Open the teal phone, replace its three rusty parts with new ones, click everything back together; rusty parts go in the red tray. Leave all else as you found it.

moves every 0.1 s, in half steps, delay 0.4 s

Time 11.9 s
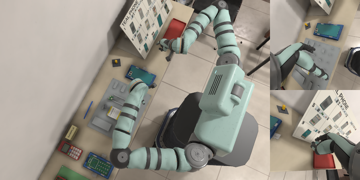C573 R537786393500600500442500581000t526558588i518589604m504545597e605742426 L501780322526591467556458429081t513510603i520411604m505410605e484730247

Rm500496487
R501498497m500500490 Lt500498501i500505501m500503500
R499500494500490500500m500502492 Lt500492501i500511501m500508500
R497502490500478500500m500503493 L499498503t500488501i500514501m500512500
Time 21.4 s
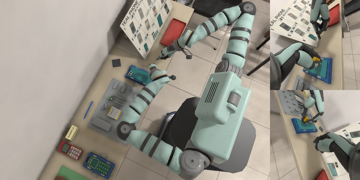C573 R542793383500600500400500494000t527568576i518589604m504534554e630728411 L522793359500600499532499405006t513472605i520455606m506453605e487751274

L451504519
L433510528
L423512535t503485495m499507497
L421512538t503483494i498509496m499508496
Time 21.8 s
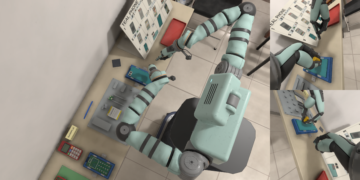C573 R541793383500600500400500494000t527568576i518589604m504534554e630728411 L522793358500600499532499405006t513472605i520455606m506453605e487751274

L426512535t503481493i498510496
L445516524i497510496m499508496
L464518513
L483510506t502484494i497509496m500507496
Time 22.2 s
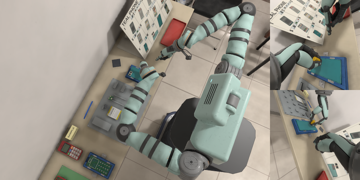C573 R541793383500600500400500494000t527568576i518589604m504534554e630728411 L508795365501600499532499405006t513472604i520455606m506453605e488754274

L496500500t502487496i498509497m500505498
hold
Lt501487496
L501498497501498502500m500506497
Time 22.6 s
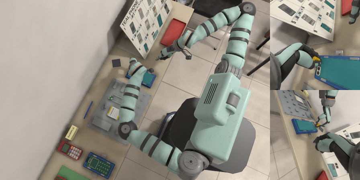C573 R541793383500600500400500494000t527568576i518589604m504534554e630728411 L496799371501600499532499405005t513471604i520454606m505454605e489757276

L502504495503498501500
L503510492
L501510493
L501508497
